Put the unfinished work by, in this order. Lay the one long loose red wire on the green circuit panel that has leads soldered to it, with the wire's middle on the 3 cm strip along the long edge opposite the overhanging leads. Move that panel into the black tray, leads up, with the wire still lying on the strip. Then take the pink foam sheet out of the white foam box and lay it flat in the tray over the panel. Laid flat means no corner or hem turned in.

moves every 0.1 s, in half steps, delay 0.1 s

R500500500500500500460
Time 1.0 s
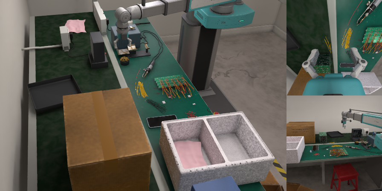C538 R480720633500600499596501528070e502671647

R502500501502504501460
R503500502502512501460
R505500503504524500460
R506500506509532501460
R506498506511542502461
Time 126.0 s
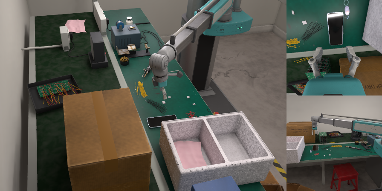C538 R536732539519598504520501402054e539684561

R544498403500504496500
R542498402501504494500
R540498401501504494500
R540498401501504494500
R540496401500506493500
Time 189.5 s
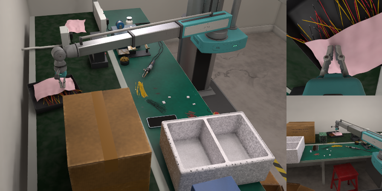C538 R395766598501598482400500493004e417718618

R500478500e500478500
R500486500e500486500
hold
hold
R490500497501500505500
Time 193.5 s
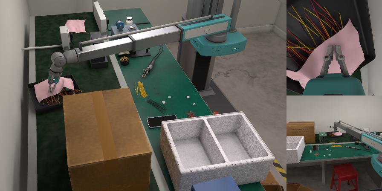C538 R380769589470592476405469500004e417723613

hold
hold
hold
R501500494498500499500
R504500489497500498500
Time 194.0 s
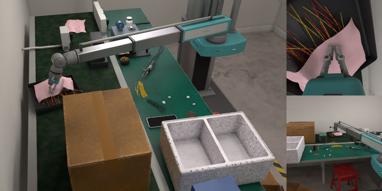C538 R380770589470592476405469500004e417725613

R506498485497500498500
R505498487497500498500
R505498487495500497500
R505498487
R503498490498500499500
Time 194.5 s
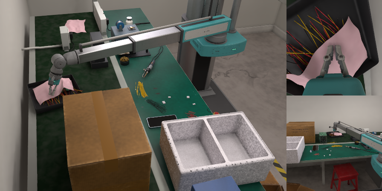C538 R381770585472592472404471501004e417725611

hold
hold
hold
R500496500
R500484500e501486503
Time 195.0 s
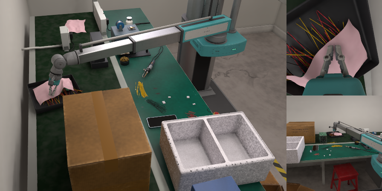C538 R382769584472592472404472501004e417725610

R502468501e501470503
R502454501e502460504
R500444500e504456505
R500442500500500500500e504456505
R500444500e502456504
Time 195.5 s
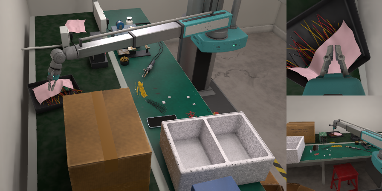C538 R382760584472591471404471502004e418716611

R500444500e502456501
R500444500e502456501
R500446500e500456500
R500454500e497456498
R500470500e496468495
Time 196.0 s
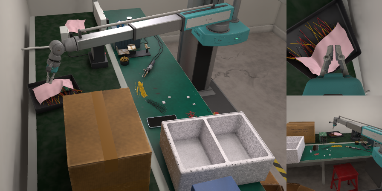C538 R382747584471591471404471502004e418704611

hold
hold
hold
hold
R515500514500500500540
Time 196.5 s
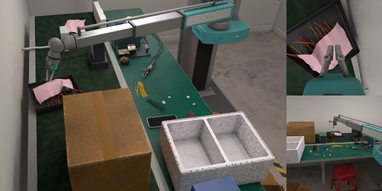C538 R382745584472592472404471501004e417700610

R531500526500498500540
R535500530501490498540
R530502525504480498536
R518504517507474497500
R510504511508470495500
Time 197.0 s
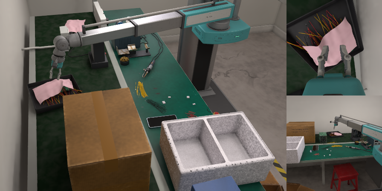C538 R389745590476593471404473491031e423700616

R505506508508466495500
R505506508508466495500
R508504507509466496500
R508504507509466496500
R506504506509466496500
